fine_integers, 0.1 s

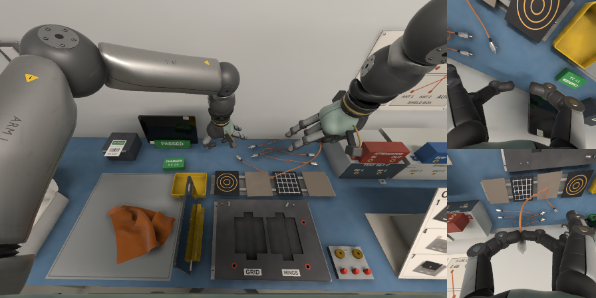R 472 -263 293, 27 0 -96, 2 100 0, 0, tips 0 -10 129, 23 81 144, 0 7 131, -23 78 145. L 606 17 137, 20 5 -98, -45 89 -4, 22, tips 0 21 129, 23 -103 129, 0 -19 131, -23 -103 129. Base. Head 0 49. Camera 133 -1 649, 66 0 -75, 0 -100 0
47189,-26297,29309,228,28679,14,0,0,-953,12910,2303,8080,14421,0,654,13100,-2303,7766,14523,60557,1686,13682,-6790,28526,77,2223,0,2108,12869,2303,-10263,12917,0,-1885,13058,-2303,-10263,12916,0,0,0,7,8501

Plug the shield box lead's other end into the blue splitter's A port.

47174,-26307,29317,228,28679,27,0,0,148,12205,2303,8103,14413,0,-1048,11898,-2303,7727,14540,61655,-2236,9671,-8351,28026,-276,2229,0,2108,12843,2303,-10275,12945,0,-1883,13049,-2303,-10275,12945,-9,-18,0,2,8501
